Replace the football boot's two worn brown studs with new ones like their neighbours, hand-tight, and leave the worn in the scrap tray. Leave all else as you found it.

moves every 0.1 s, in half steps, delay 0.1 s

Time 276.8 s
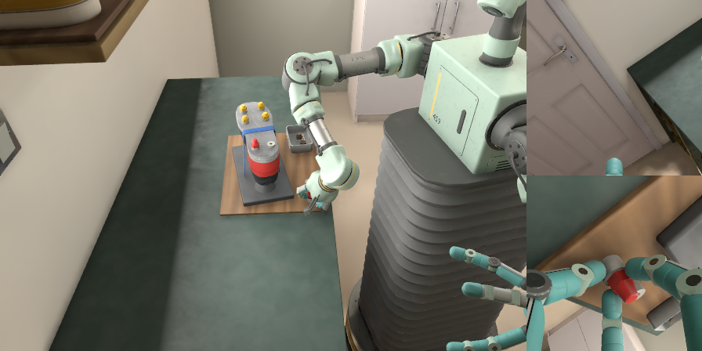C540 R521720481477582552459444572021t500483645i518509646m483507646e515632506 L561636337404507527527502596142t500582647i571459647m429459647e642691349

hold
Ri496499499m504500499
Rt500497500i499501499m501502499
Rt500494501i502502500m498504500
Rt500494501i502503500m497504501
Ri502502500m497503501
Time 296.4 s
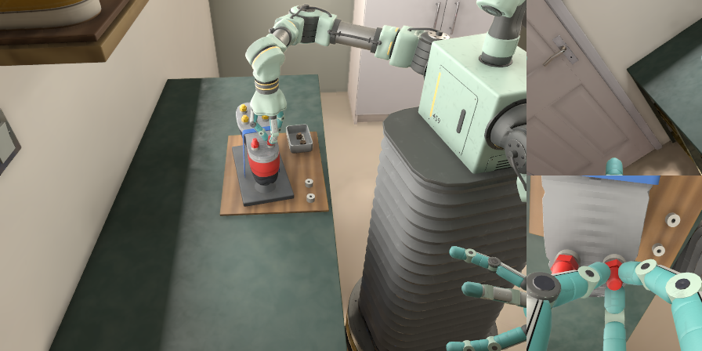C540 R492672492500600500594500466010t500487647i511506646m489507647e521620556 L561636337404507527527502596142t500582647i571459647m429459647e642691349

R501500501500652500500
R501498501501652501500
R501498501501650501500i485494491m513489491
R501500501500650500500
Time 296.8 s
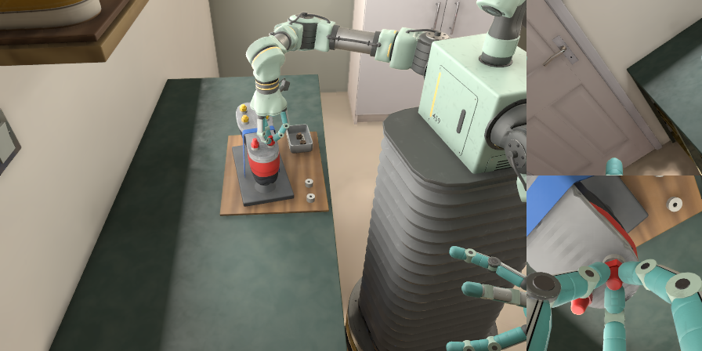C540 R492672492500600500537500407010t500487647i511506646m489507647e520626556 L561636337404507527527502596142t500582647i571459647m429459647e642691349

R501500501500650500500
R501498501500642500500
R501498501500604500500
hold
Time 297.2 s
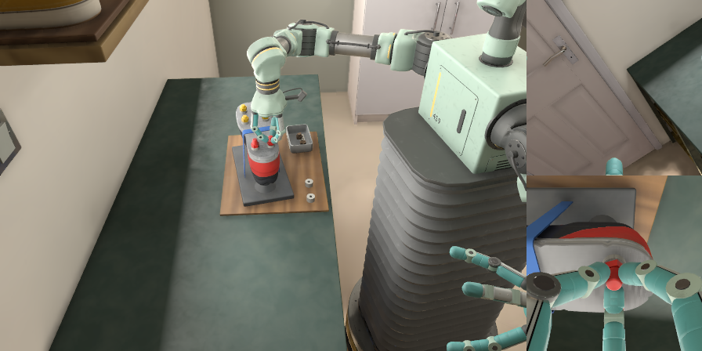C540 R493672492500600500457500410009t500487647i511507646m489506647e519631555 L562636337404507527527502596142t500582647i571459647m429459647e642691349

Rt500510495i488494493m511491493
R501498501500506500500t500512494i486493492m513490492
Rt500509496i490495495m509492495
hold
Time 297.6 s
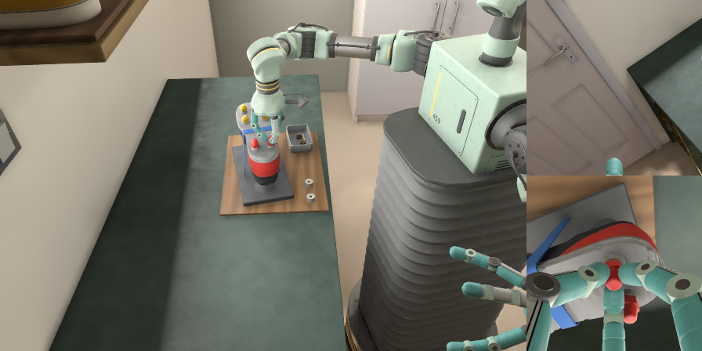C540 R493672492500600500436500424010t500487647i511506646m488506647e519632554 L561636337404507527527502596142t500582647i571459647m429459647e642691349

hold
Rt500505498i495498498m505496498
R501500504500496500500t500501500i500500499m501500500
R501500504500490500500t500499500i501501500m499501500
R501500504500476500500t500498499i502501499m498502499
R501500501500440500500t500496499i503502499m497502499
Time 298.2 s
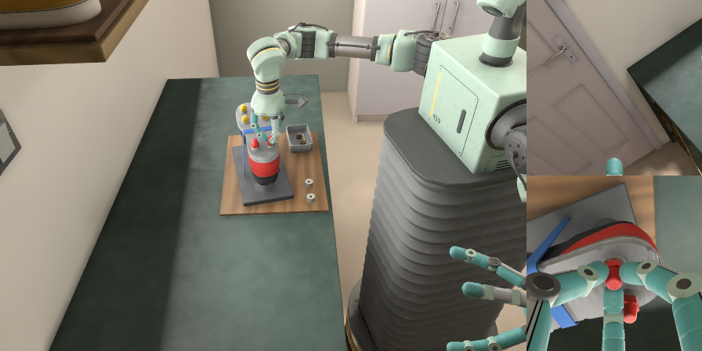C540 R493672492500600500437500423012t500486648i512507646m487507647e519632554 L561636337404507527527502596142t500582647i571459647m429459647e642691349

R501498501499402499500i503502500m497502500
R503498503499374499500
R503496503500364500500t500499500m499501500
R503498503499360501500
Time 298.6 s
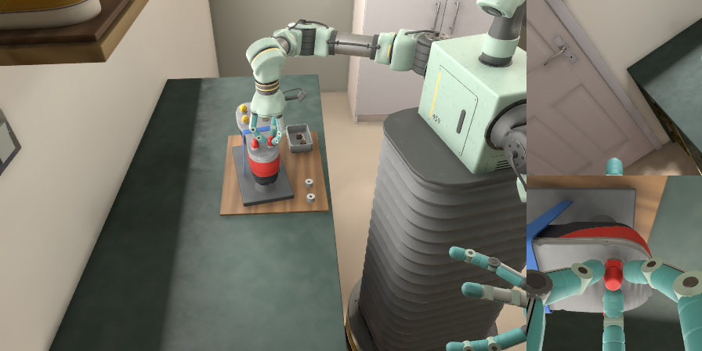C540 R492672492500600500476500403019t500482647i515509646m484509647e519629555 L561636337404507527527502596142t500582647i571459647m429459647e642691349

R503496503499358501500e503474503
R501498504500358500500
R501498504500358500500
R500498503500358500500
